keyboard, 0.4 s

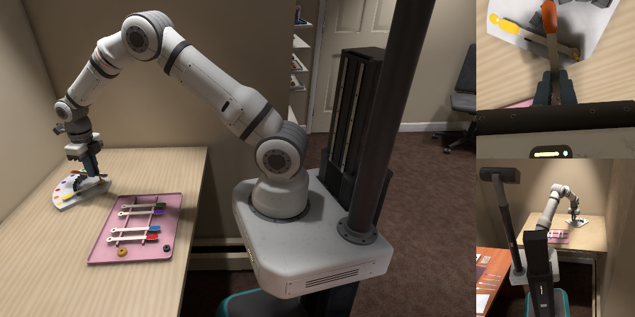R -496 523 808, 1 100 -1, 24 0 97, 11. Base. Camera 615, -1 51 86, 100 2 0

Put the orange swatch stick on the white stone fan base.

> a33 f1 w12 q34 x11
